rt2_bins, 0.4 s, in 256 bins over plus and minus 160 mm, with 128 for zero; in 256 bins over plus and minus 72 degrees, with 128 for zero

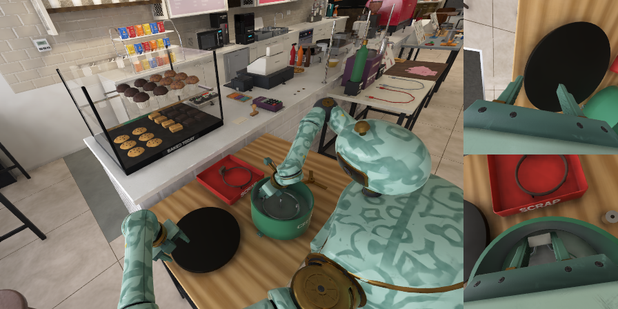R 479 -46 69, 53 1 -85, 0 -100 0, 39. L 533 345 68, 0 -31 -95, 0 -95 31, 69. Base. Camera 90 442 730, 61 -52 -59, -69 -72 -8

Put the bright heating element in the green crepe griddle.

0 128 128 127 128 128 128 132 128 128 128 128 128 128 96 128 128 128
